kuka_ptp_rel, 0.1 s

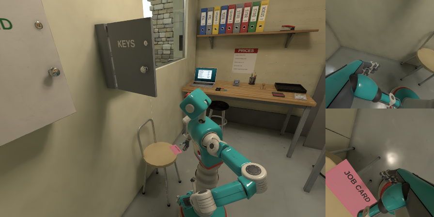R joints -21 12 77 53 66 -69 63, 17 -392 485, 87 12 -47, -46 -13 -88, 63, tips 10 -11 80, 14 70 82, 3 70 82, -8 71 80, -19 69 68. L joints 44 101 -44 107 140 -60 9, 289 245 784, -37 -71 -60, -91 14 39, 63, tips 10 8 81, 14 -69 82, 3 -70 83, -8 -70 80, -19 -69 68. Torso joints 156. Camera 500 659 1427, -26 -87 -42, -95 30 -4

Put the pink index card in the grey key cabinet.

R: PTP_REL {A1 0.58, A2 1.47, A3 1.69, A4 -6.80, A5 2.92, A6 -1.04, A7 -4.46}
R: SET_thumb({thumb_x 0.0, thumb_y 2.3, thumb_z 0.6})
R: SET_index({index_x 0.0, index_y -1.1, index_z 0.6})
